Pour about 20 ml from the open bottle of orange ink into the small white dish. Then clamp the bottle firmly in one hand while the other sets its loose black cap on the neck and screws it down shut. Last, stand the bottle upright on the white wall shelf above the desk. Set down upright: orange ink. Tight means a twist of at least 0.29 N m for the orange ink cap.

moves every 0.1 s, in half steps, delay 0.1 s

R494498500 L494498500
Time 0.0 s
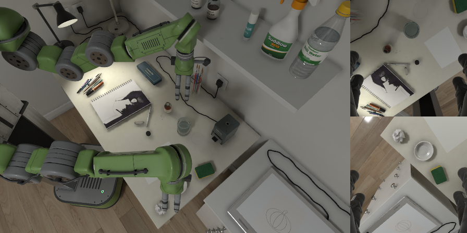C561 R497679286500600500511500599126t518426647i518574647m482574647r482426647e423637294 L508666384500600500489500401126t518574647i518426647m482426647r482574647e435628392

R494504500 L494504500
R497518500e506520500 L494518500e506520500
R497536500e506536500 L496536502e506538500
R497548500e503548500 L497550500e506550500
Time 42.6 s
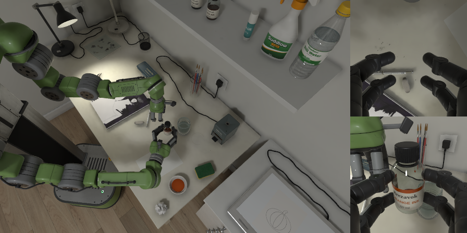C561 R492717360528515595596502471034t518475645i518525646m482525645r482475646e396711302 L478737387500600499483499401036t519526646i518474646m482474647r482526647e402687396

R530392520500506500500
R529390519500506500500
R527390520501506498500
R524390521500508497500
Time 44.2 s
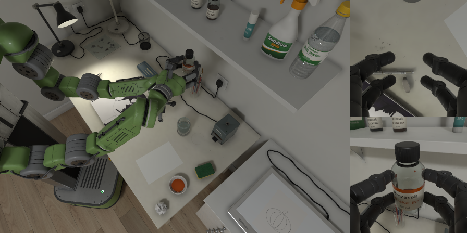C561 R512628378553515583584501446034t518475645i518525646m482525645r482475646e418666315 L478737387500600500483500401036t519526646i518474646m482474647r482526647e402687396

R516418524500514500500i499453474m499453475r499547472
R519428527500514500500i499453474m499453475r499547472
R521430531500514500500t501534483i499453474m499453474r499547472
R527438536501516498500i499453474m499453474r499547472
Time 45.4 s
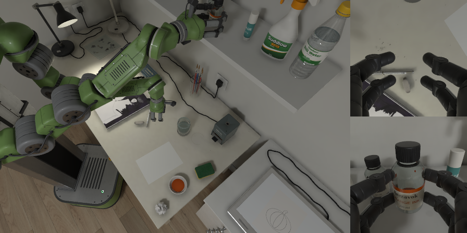C561 R533607404576515563564501423034t519475645i518525646m482525646r482475646e421630335 L478737387500600499483499401036t519526646i518474646m482474647r482526647e402687396

R500538503500502500500
R495522496
R495508496
hold
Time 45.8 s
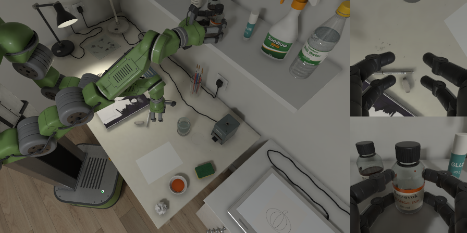C561 R534612404577515562563501422034t519475645i518525646m482525646r482475646e421634336 L478737387500600500483500401036t519526646i518474646m482474647r482526647e402687396

hold
hold
hold
R495498493
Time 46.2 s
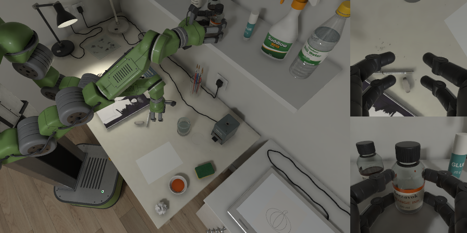C561 R534612404577515562563501422034t519475645i518525646m482525646r482475646e421634336 L478737387500600499483499401036t519526646i518474646m482474647r482526647e402687396

R494498492 L498498496
hold
hold
hold
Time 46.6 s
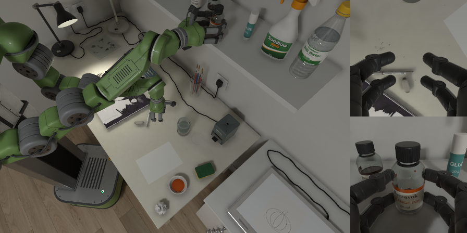C561 R534612404577515562563501422034t519475645i518525646m482525646r482475646e421635335 L478737387500600500483500401036t519526646i518474646m482474647r482526647e402687396

hold
R494504498
R494508498497500500500
R495510496
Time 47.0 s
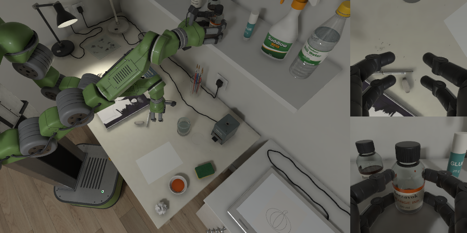C561 R534614404577515562563500422034t519475645i518525646m482525646r482475646e421636336 L478737387500600499483499401036t519526646i518474646m482474647r482526647e402687396

R495508496
R495510496
R494510498
R495498496500500500500
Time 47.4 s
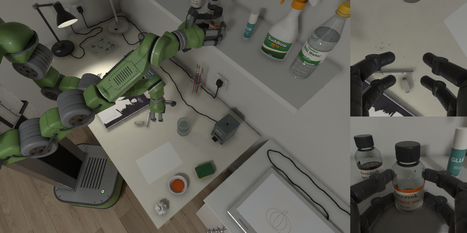C561 R533615404577515562563500422034t519475645i518525646m482525646r482475646e421637336 L478737387500600500483499401036t519526646i518474646m482474647r482526647e402687396

R497498497
hold
hold
hold
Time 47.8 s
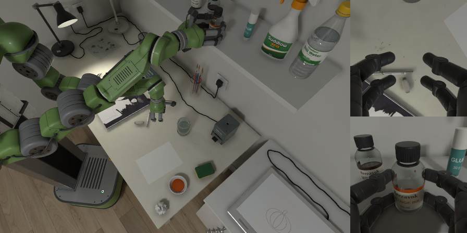C561 R533615404577515562563500422034t519475645i518525646m482525646r482475646e421637336 L478737387500600499483499401036t519526646i518474646m482474647r482526647e402687396

hold
Rt499531486i500456477m500456477r500544476
Rt500515495i500478493m500478493r500522492
Rt501500500i500500501m500500501r500500501
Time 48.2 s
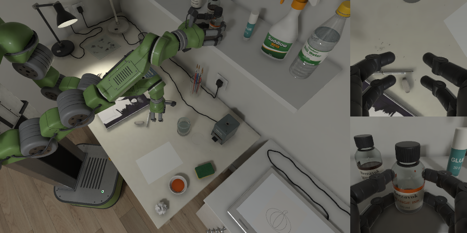C561 R533615404577515562563500422035t519475645i518525646m482526646r482475646e421637336 L478737387500600500483499401036t519526646i518474646m482474647r482526647e402687396

Rt501499500i500501500m500501500r500499500
Rt500498500i500501500m500501500r500499500
Rr500499499
hold
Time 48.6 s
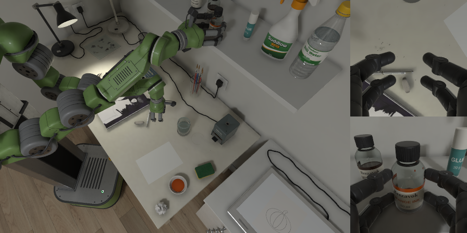C561 R533615404577515562563500422040t519472646i518528647m482528647r482472646e421637336 L478737387500600500483499401036t519526646i518474646m482474647r482526647e402687396

Rt500497500i500503500m500503500r500497500
Ri500503499m500503499r500497500
Rr500498500
Ri500502500m500502500r500498500
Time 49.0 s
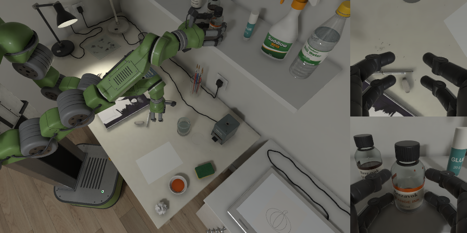C561 R533615404577515562563500422045t519469646i518530646m482530646r482469646e421637336 L478737387500600499483499401036t519526646i518474646m482474647r482526647e402687396

Rt499496501i500505501m500505501r500496501
Rr500496501
hold
Ri500501500m500501500
